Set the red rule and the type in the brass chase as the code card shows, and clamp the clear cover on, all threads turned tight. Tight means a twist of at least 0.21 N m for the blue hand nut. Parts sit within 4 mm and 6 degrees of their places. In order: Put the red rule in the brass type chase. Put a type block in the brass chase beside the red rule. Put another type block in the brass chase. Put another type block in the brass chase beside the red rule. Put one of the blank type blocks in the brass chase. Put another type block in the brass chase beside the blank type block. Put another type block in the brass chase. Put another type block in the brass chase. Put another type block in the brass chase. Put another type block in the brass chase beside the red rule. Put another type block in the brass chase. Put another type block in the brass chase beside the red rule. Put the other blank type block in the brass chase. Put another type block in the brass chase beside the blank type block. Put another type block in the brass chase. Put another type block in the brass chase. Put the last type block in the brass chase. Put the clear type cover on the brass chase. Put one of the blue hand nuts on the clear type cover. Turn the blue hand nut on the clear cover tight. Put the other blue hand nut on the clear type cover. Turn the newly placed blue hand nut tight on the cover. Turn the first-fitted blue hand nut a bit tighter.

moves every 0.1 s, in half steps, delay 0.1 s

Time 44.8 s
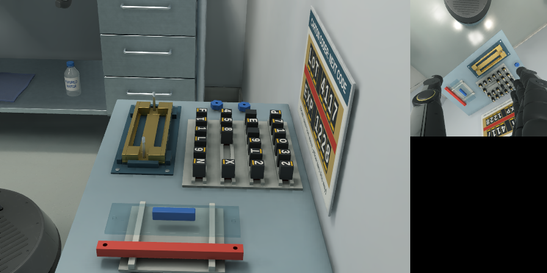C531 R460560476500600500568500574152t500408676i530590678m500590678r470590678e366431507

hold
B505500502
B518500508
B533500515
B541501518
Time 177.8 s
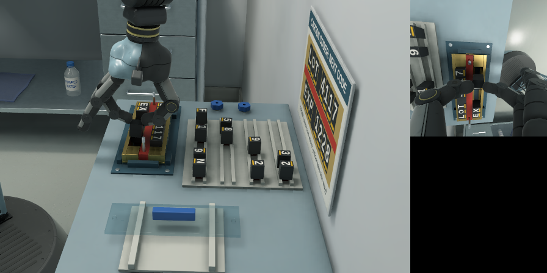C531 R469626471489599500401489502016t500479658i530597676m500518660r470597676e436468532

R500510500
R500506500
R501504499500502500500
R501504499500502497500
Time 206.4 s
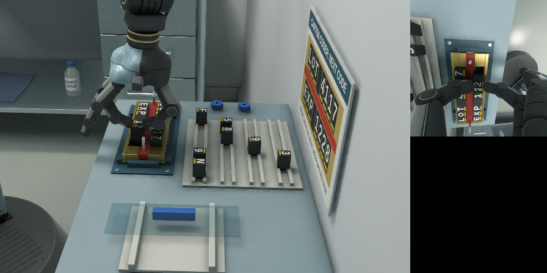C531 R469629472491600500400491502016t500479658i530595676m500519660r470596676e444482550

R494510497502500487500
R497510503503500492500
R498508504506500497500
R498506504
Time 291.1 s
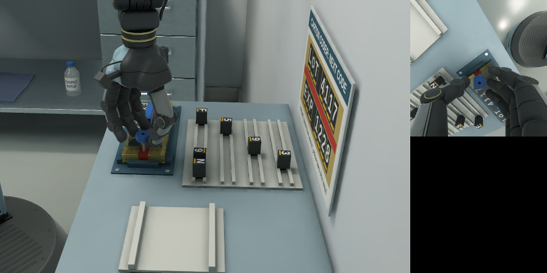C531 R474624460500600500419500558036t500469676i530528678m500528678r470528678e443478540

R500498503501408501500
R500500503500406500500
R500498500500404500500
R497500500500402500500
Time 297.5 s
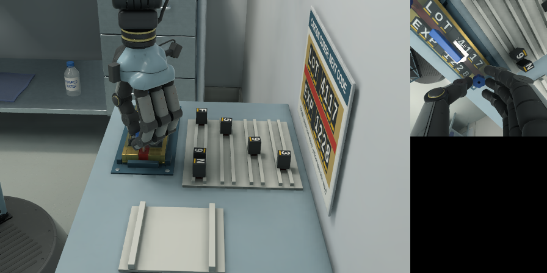C531 R474624460500600500575500433026t500475676i530520677m500524679r470519677e451507562

R500498497500426500500t500494500i500507500m500506500r500507500
R500498497500420500500m500504500r500507501
R499500499500416500500i500505501r500506501e496480490
R500500500500416500500i500503501
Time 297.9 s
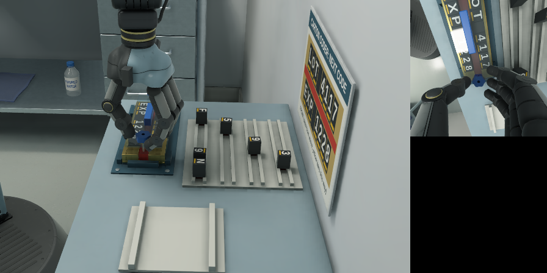C531 R474624459500600500598500481035t500471676i530526677m500529679r470525678e451503560

R500500500500416500500m500500499r500502500
R499498499500416500500i500501500
R499498499500414500500r500501500
R501498499500414500500e496482487
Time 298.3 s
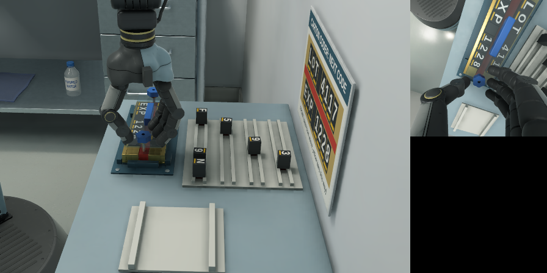C531 R474624459500600500591500542036t500470676i530528678m500529678r470528678e450498557

R501500499499412501500
R500500500499412501500
R500500500501412501500
R500500500501414501500
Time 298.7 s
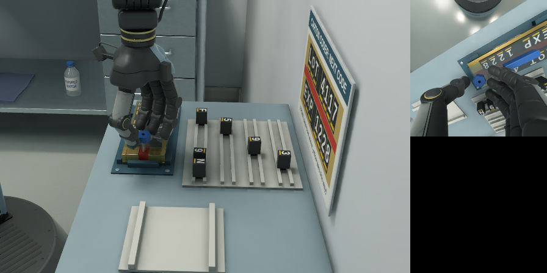C531 R474624459500600500548500588036t500469676i530528678m500529678r470528678e449493554

R501498499500414500500
R501500501500412500500
R500498500500410500500
R501500499500410500500
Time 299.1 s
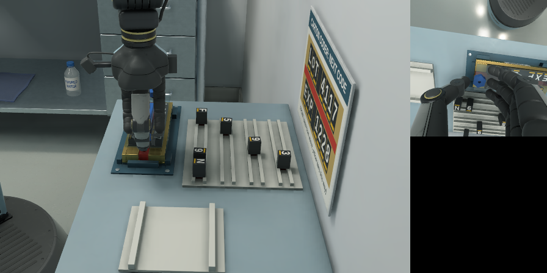C531 R474624459500600500485500599036t500469676i530528678m500529678r470528678e447487548

R501498501500410500500
R499500501500410500500
R500500500500410500500
R499500499500410500500e481464457
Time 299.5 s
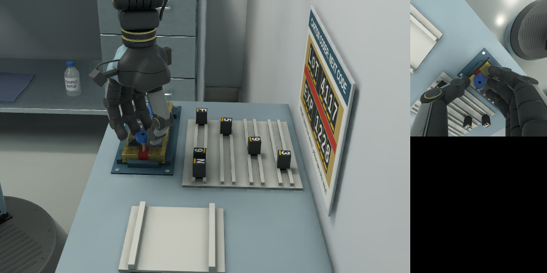C531 R474624459500600500428500569036t500469676i530528678m500529678r470528678e444481542

R500498500500408500500
R499498501500408500500
R499500501501406501500
R500500503501404501500
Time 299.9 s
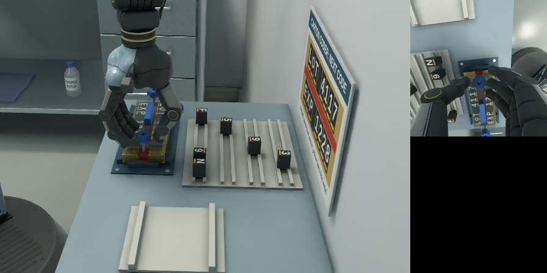C531 R474624460500600500400500509036t500469676i530528678m500529678r470528678e440474534

R499500499500404500500
R500498500500402500500
R499498501500398500500
R499500501500398500500
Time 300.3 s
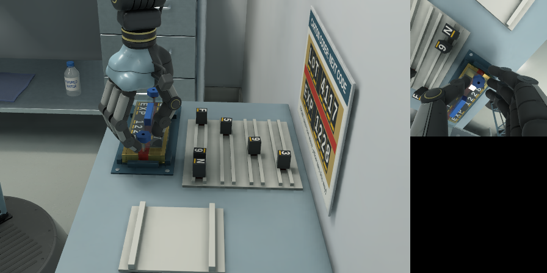C531 R474624460500600500419500441036t500469676i530528678m500529678r470528678e436468525

R497500500500398500500
R497498500501402501500
R499498499501422501500e485488467
R499500499500446500500
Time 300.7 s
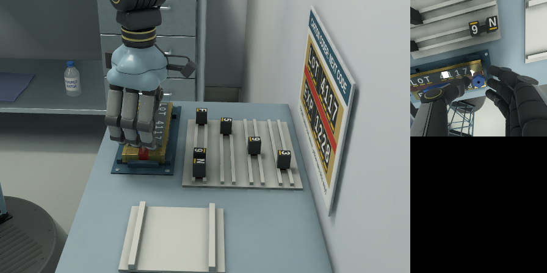C531 R474624460499600500479500402036t500469676i530528678m500529678r470528678e431463516

R500500500500472500500
hold
hold
hold
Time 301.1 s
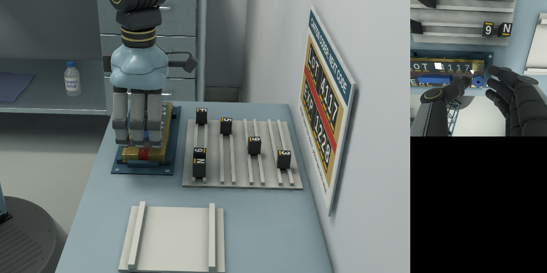C531 R474624460499600500497500400036t500469676i530528678m500529678r470528678e430462513

R499502501501504499500t500504500i500496500m500497500r500497500
R500502503501510499500t500506500i500495500m500495500r500495500
R499502501500514500500i500495500
R500500500500520500500t500505500i500495500m500495500r500495500
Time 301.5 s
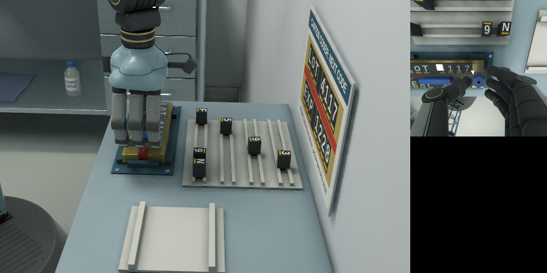C531 R474624460500600500492500400030t500473676i530525678m500526678r470525678e430462512

R500500500500540500500m500495500r500496500
R500500500500562500500t500504499i500498500m500499500r500499500
R501500501500584500500t500507497i500498499m500498499r500498499
R503500500500598500500t500511496i500496498m500496498r500497498
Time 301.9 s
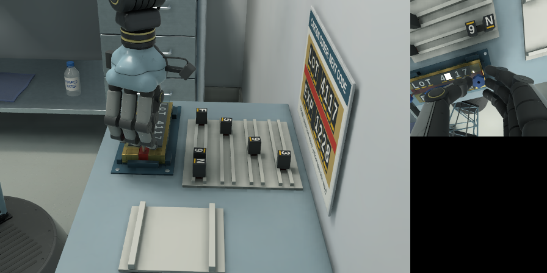C531 R474624460500600501459500409024t500476676i530521678m500524678r470521678e432464516

R501500499499602499500t500509497r500497499
R500498497499600499500i500497499m500494498r500497499
R500498497500598500500m500493498r500498500
R500498497500596500500
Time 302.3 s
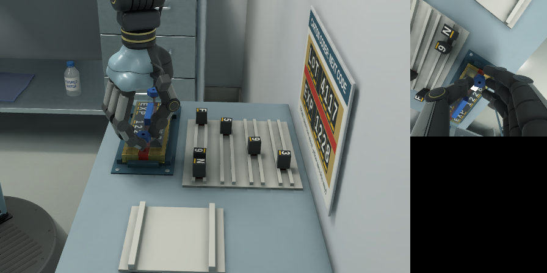C531 R474624460501600500408501460023t500478675i530518676m500524678r470518677e436469526

R500498497499596501500
R499498499499596501500m500492498
R499498499500594500500
R499498499499592499500
